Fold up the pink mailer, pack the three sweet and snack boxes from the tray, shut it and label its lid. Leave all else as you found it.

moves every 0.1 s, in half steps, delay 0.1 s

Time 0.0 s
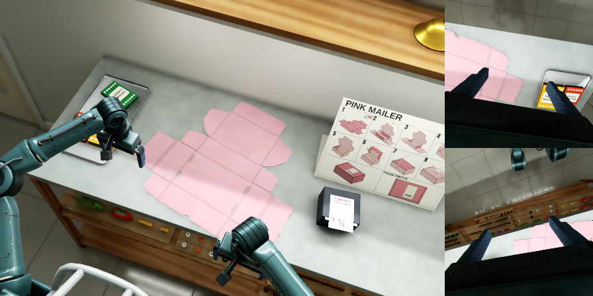C557 R528746319500600500408500539110e571702259 L445753400500600500408501540110e385709357

hold
R500496500 L500496500
R500488500e500488500 L500488500e500488500
R500476500e500474500 L500476500e500474500
R500464500e500462500 L500464500e500462500
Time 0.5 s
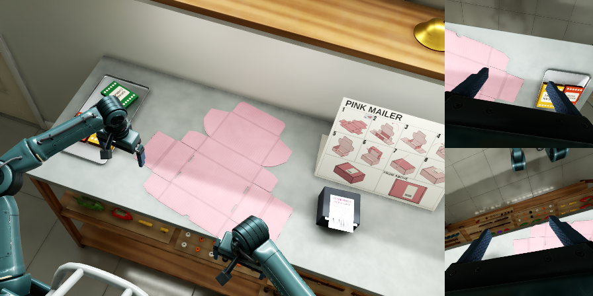C557 R528744319500600500408500539110e571702259 L445751400500600500408501540110e385708356

R500454500e500458500 L500454500e500458500
R500446500e497454501 L500446500e503454499
R500450500e497456501 L500450500e503454499
R500460500e500460500 L500460500e500460500
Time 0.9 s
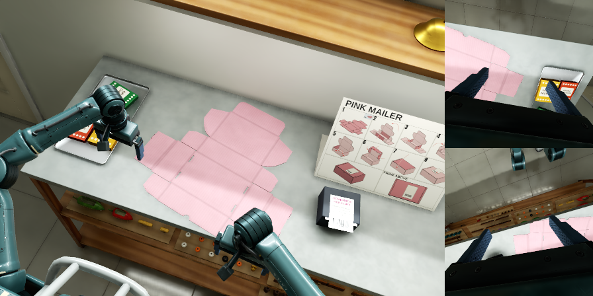C557 R528733319500600500408500539110e571693259 L445740400501600500408501540110e385699356

R500462500e500460500 L500462500e499462502
R500460500e500458500 L500460500e500460500
R498458499e500460500 L500458500e500458500
R500460500e500460500 L500460500e500458500
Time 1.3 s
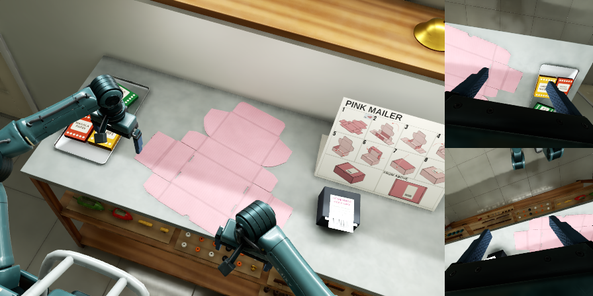C557 R528725319500600499408500539110e571684259 L445732400500600500408501540110e385691356

R500460500e500460500 L500460500e500460500
R500460500e500460500 L500458500e500460500
R500460500e500460500 L500458500e500460500
R500462500e500460500 L500462500e500460500
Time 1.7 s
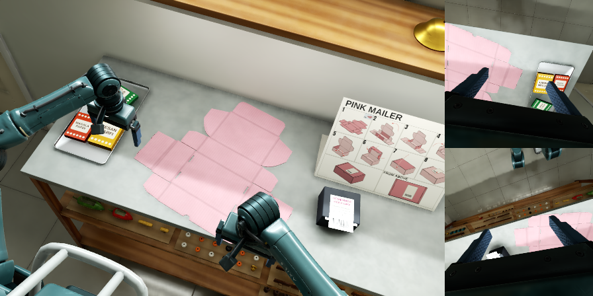C557 R528716319500600500408500539110e571675259 L445723400501600500408501540110e385682356

R500460500e500460500 L500462500e500460500
R500460500e500460500 L500462500e500460500
R500460500e500460500 L500460500e500460500
R500464500e502460501 L500462500e499462502
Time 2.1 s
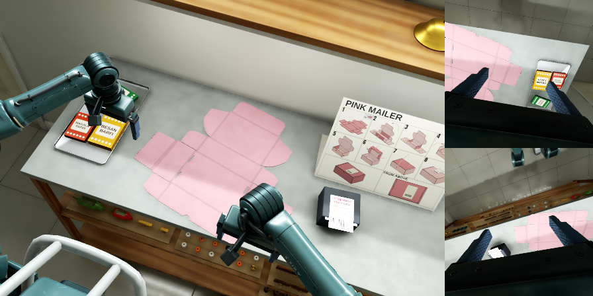C557 R528708319500600500408500539110e571667259 L445715400500600500408501540110e385673356

R500470500e503460499 L500468500e496460502
R500482500e503472499 L500482500e497472501
hold
hold
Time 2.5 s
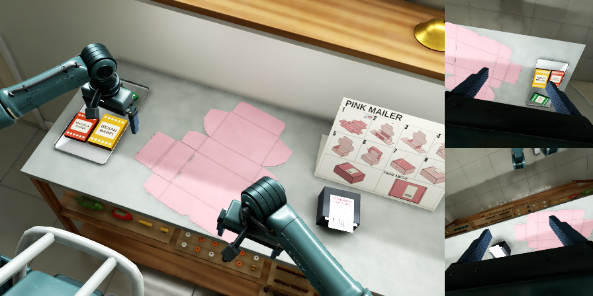C557 R528702319500600500408500539110e571659259 L445709400501600500408501540110e385666357

hold
hold
hold
R500498500 B502499501
B511496505
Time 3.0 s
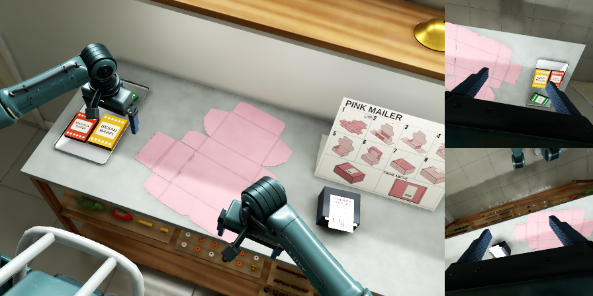C557 R528702319500600500408500539110e571659259 L445709400501600500408501540110e385666357

B526491511
B540487517
B548484521
B550484522
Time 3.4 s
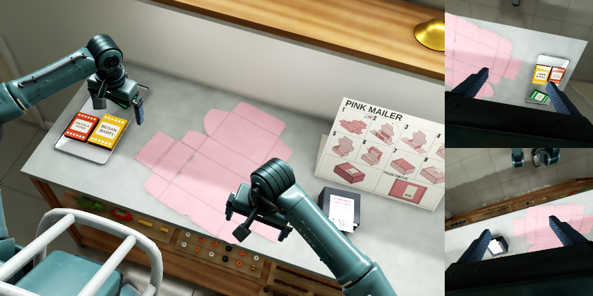C557 R534702331500600500407500536110e577659270 L448709409501600500407501536110e389666362

B544486519
B532490513
B516494507
hold
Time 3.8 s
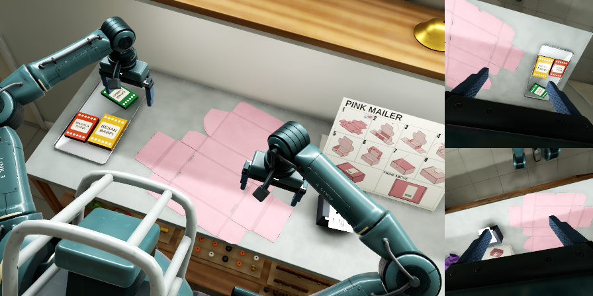C557 R542703350500600499405500531110e589659292 L453709424500600499405501532110e395666374

hold
hold
hold
hold
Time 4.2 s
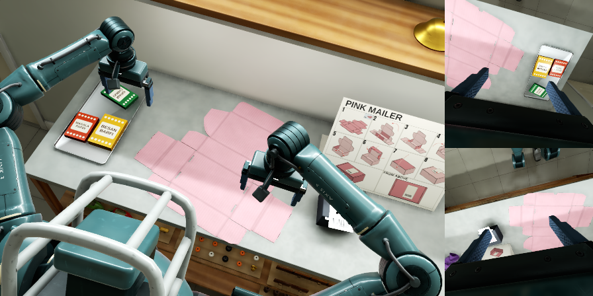C557 R541702349500600500405500531110e589659293 L452709422501600500405501532110e396666374

hold
R485500504500504507460 L506512509503510499460
R466502511499508519460 L515528520507522497460
R442502521501514534460 L527550535512538496460
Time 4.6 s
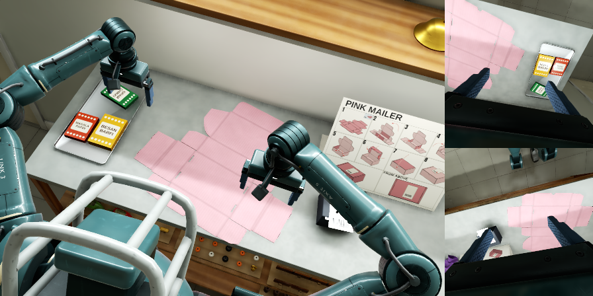C557 R540702349498600500405498532105e589659293 L452710423501600500406500534107e396666374

R419500530499520548460 L536566546518552498460
R402492537497526561460e503520521 L547584556526566498460
R392482545496532570460e505526521 L552596562530576499460
R392468552490540575460e506532523 L553604560532582500460
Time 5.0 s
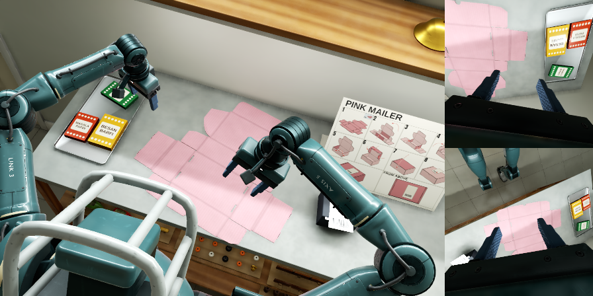C557 R522701356460592502420464547064e590663297 L461726434506599514429494570066e399673378

R400456558485544579460e506538523 L552604559534584504460
R416444566479548580460e507540522 L549604553537582506460
R435436574475550580460e508544520 L542602545538578509460
R455430583469552581467e508548520 L535600538540576513465
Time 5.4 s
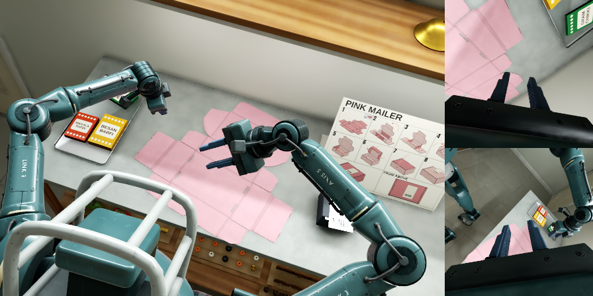C557 R502692369420558513468440573028e591670302 L472748446517593531480472594030e404685382

R476432592465554583500e508550517 L529598532540574515500
R500438599461556582500e507550514 L523588523538564516500
R522448602456556579500e504548515 L516572518531552514500
R546464606453556577500e504550512 L509552511524538511500
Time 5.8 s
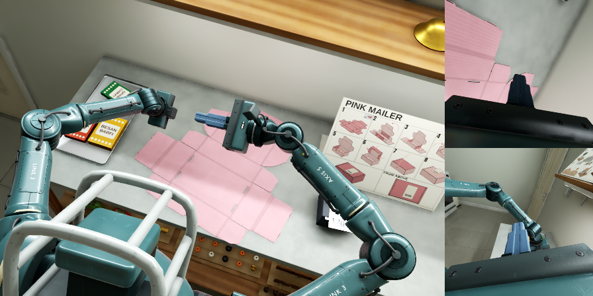C557 R498680386408518534524456587000e592679307 L477765451526586544525450583000e406696383

R565484607453556577500e504558512 L505534506516524508500
R582506604451556576500 L501516503508512503500
R592524596449554572500 L502504501
R598548586448554569500 L498502499500500500500
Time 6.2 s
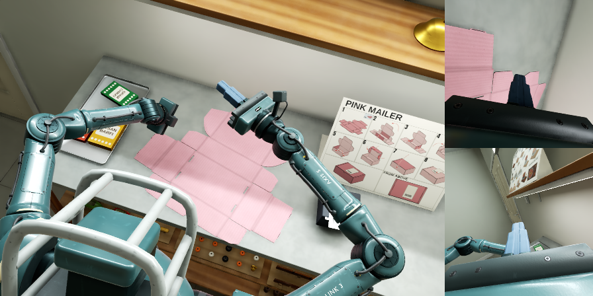C557 R513676410432488572569521569000e593690310 L479773453531582549544442569000e407700383

R601566576449554564500
R604584561451552561500
R599594546451550558500
R595610531450550556500
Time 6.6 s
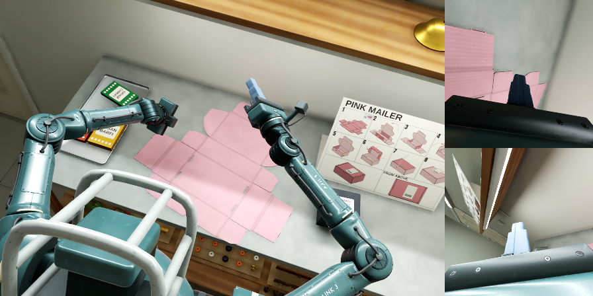C557 R535691425469496595565572524000e592702311 L479774453531582549544442569000e407700383

R588616516453548551500
R581626502454548546500
R576628489454548543500
R566630475452546542500
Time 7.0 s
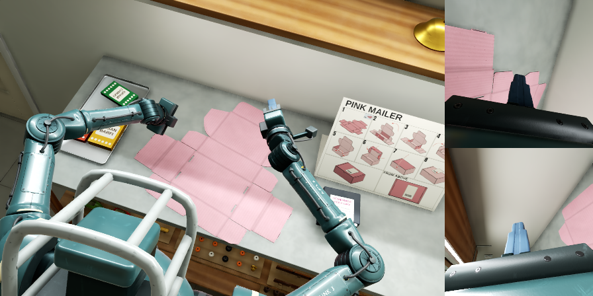C557 R553716428500525597534591477000e591710311 L479774453531582549543443569000e407700383

R558628462452546538500
R549632446452546535500
R540628438451544532500e499516497
R533624426451544529500e499514497
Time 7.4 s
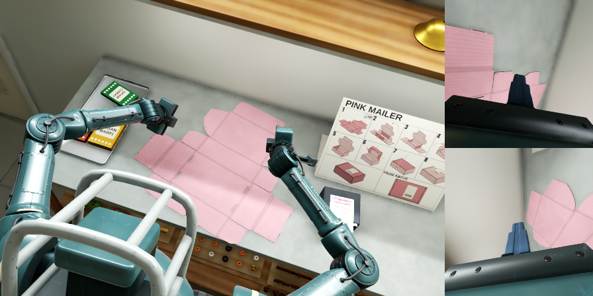C557 R564744419518559579496581441000e590715310 L479774453531582549543443569000e407700383

R526614419452544528500
R516602419455540523500
R510580429463532519500
R506558446471522514500
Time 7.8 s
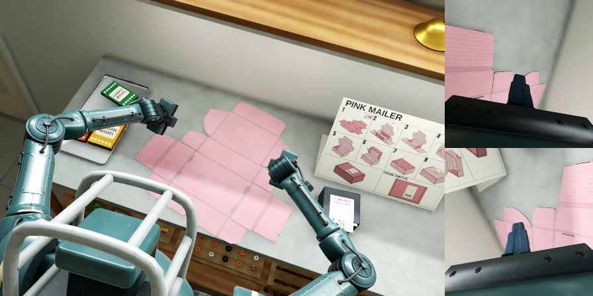C557 R569767402524584548462554425000e589719309 L479773453531582549543442569000e407700383

R505538465482514509500
R502518482491508503500
hold
hold
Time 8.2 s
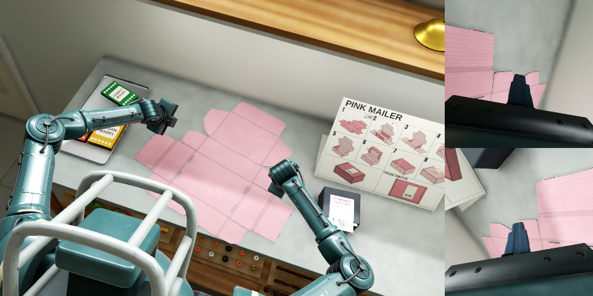C557 R570774396523591536452542423000e589721308 L479773453531582549543443569000e407700383

hold
R502520501 L502520501
R502544501 L502542501
R503570499 L500568500
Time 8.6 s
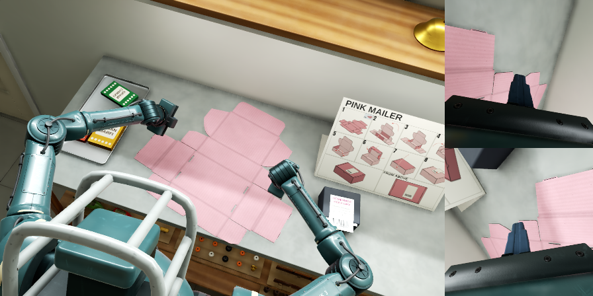C557 R570777396523591536452543423000e589722308 L479776453530582549543443569000e407701383

R502578501 L500580500e526540498
R501572498 L500574500
R503556499 L502556501
R500534500 L500534500
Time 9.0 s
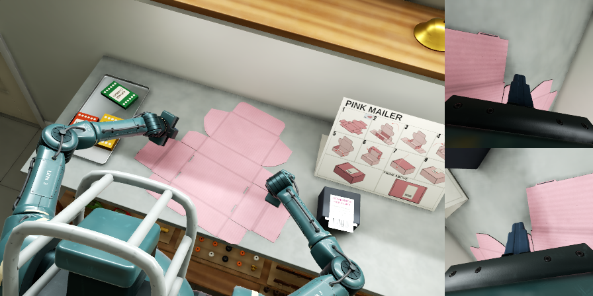C557 R571792396523591536452542423000e586728308 L479791453530582549543443569000e412709382

R500520500 L500520500
L500506500
hold
hold
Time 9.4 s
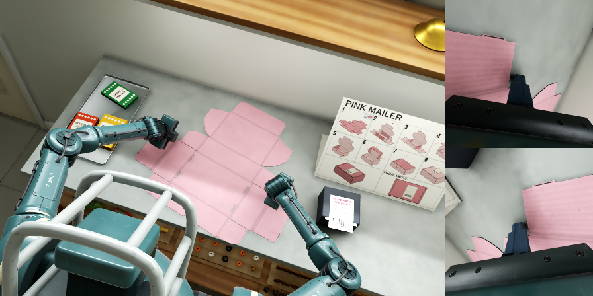C557 R571795396523590536452543423000e585730308 L479795453531582549543443569000e414713382

hold
L500504500
L500508500
L502510501
R500500500 L500500500
hold
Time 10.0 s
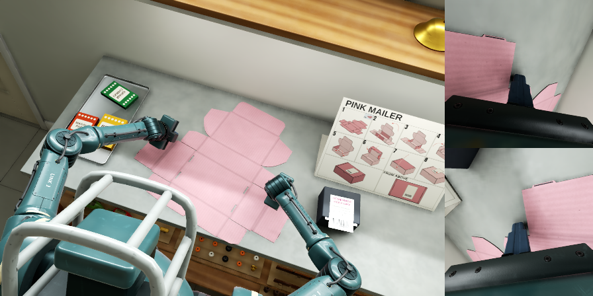C557 R571795396523590536452543423000e585730308 L479795453531582549543442569000e414713382

hold
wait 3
L500502500
L500506500
L500510500
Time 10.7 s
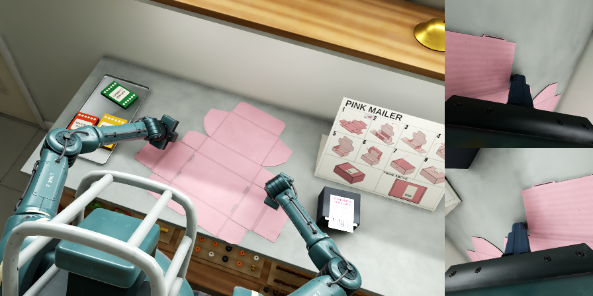C557 R571795396523590536452543423000e585730308 L479795453531582549543442569000e413713382

L500500500
hold
hold
hold
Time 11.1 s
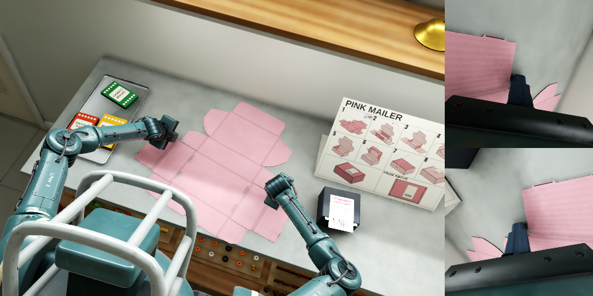C557 R571795396523590536452543423000e585730308 L479795453531582549543443569000e413713382

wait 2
R498502496 L498502496
R494504491 L495504489
R493504486499496502500 L489506478500496500500
R491506484499492502500 L481506463500494500500
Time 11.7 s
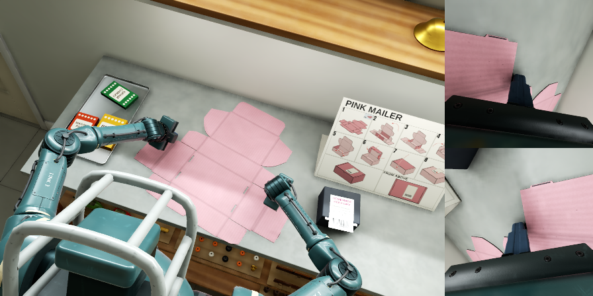C557 R570795395523590536452543424000e585730308 L478795452531582549543442569000e412713382

R493506486500490500500 L477508453499492502500
R493506486498488499500 L474510446496488502500
R495506487497488501500 L473510443497488501500
R495506487497488501500 L473510440497488501500
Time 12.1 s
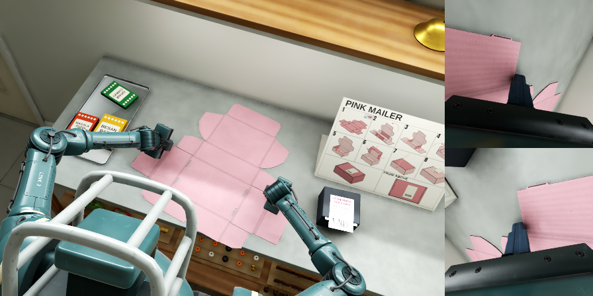C557 R569795392520590538458543420000e587730305 L474795443527581552538442572000e405711381

R495506487499488502500 L473512440497488501500
R493506488500486500500 L474512442496488502500e471502493
R493506488498486499500 L473512440496488502500e470500491
R493508486497488501500 L474512442496488502500e472504491
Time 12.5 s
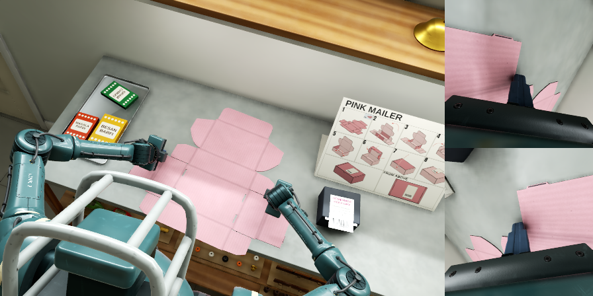C557 R568795390517590540464543417000e589729302 L469795433524581554532441574000e396712379

R495506487497488501500 L474512449496488502500e475506490
R497506491497490501500 L479512457496490502500e481506492
R499500497 L485508475e491502496
R501490503 L494498491e497494501
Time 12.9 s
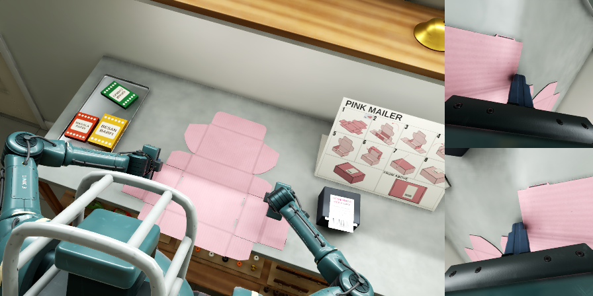C557 R567795388513590541471543414000e590728301 L465794423519581556525441577000e391712378

R503468509 L498476503e496482502
R502450511 L502452508e493472503
R503448507 L501448506e492470502
R502458501 L502458501
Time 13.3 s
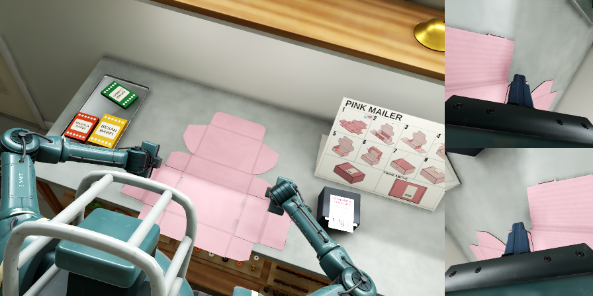C557 R567788390513591540471542414000e591726301 L465788423518582554526443578000e390709378

R500474500 L500476500
L499490502
L500500500
hold
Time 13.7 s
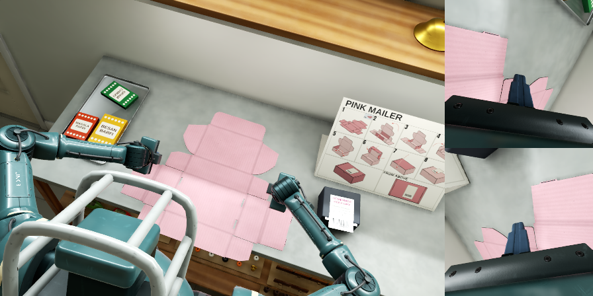C557 R567783390513591540471542414000e592723301 L464784423518582554526443578000e389706378

hold
hold
R515490496506504495540 L499492502500500500540
R534478492512510489540 L497482501500500500540
R558470482521520483540 L494466501500500500540
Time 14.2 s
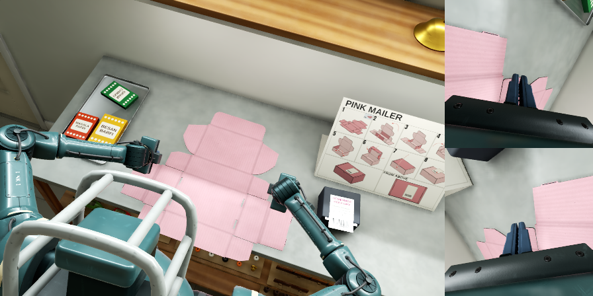C557 R568783390515590541471544415002e592723301 L465783423518582554526443578004e388706378

R573468475529524479533 L494458501498498499540
R576474467536522476500 L496448502493494495540
R568482464541518475500 L496446502486490493539
R556488461542512478500 L499448502475484488500
